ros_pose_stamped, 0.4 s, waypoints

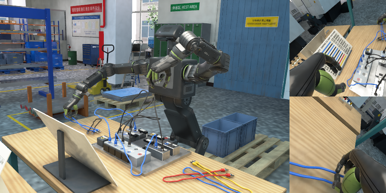R 531 -429 55, -1 1 -100, 100 1 -1, 0, tips 17 34 107, 20 50 108, 7 45 63, -10 43 56, -22 42 51. L 542 368 407, -15 -18 -97, -77 63 0, 33, tips 15 -23 125, 23 -71 126, 7 -71 125, -10 -41 66, -22 -39 59. Base. Camera 1359 1123 612, -68 -70 -23, -72 69 3
right_pose: {position: {x: 0.5307, y: -0.4288, z: 0.0548}, orientation: {x: -0.704, y: -0.710, z: -0.001, w: 0.005}}
right_gripper: {position: 0.0000}
right_thumb: {thumb_x: 0.0172, thumb_y: 0.0345, thumb_z: 0.1067}
right_index: {index_x: 0.0199, index_y: 0.0497, index_z: 0.1080}
right_middle: {middle_x: 0.0065, middle_y: 0.0447, middle_z: 0.0630}
right_ring: {ring_x: -0.0100, ring_y: 0.0431, ring_z: 0.0559}
right_little: {little_x: -0.0220, little_y: 0.0416, little_z: 0.0507}
left_pose: {position: {x: 0.5420, y: 0.3681, z: 0.4070}, orientation: {x: 0.424, y: -0.898, z: 0.052, w: 0.105}}
left_gripper: {position: 0.0334}
left_thumb: {thumb_x: 0.0154, thumb_y: -0.0226, thumb_z: 0.1246}
left_index: {index_x: 0.0233, index_y: -0.0711, index_z: 0.1258}
left_middle: {middle_x: 0.0066, middle_y: -0.0708, middle_z: 0.1251}
left_ring: {ring_x: -0.0098, ring_y: -0.0406, ring_z: 0.0656}
left_little: {little_x: -0.0215, little_y: -0.0387, little_z: 0.0594}
base: {forward: 0.0000, left: 0.0000, turn_left: 0.000}

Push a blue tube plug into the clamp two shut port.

right_pose: {position: {x: 0.5292, y: -0.4227, z: 0.0644}, orientation: {x: -0.704, y: -0.710, z: -0.001, w: 0.005}}
right_thumb: {thumb_x: 0.0184, thumb_y: 0.0415, thumb_z: 0.1027}
right_index: {index_x: 0.0209, index_y: 0.0419, index_z: 0.1029}
right_middle: {middle_x: 0.0065, middle_y: 0.0444, middle_z: 0.0632}
right_ring: {ring_x: -0.0102, ring_y: 0.0434, ring_z: 0.0558}
right_little: {little_x: -0.0215, little_y: 0.0412, little_z: 0.0509}
left_pose: {position: {x: 0.5419, y: 0.3681, z: 0.4071}, orientation: {x: 0.424, y: -0.898, z: 0.052, w: 0.105}}
left_thumb: {thumb_x: 0.0155, thumb_y: -0.0227, thumb_z: 0.1246}
left_index: {index_x: 0.0241, index_y: -0.0715, index_z: 0.1256}
left_middle: {middle_x: 0.0065, middle_y: -0.0704, middle_z: 0.1246}
left_little: {little_x: -0.0214, little_y: -0.0387, little_z: 0.0591}
base: {forward: 0.0001, left: 0.0000, turn_left: 0.000}
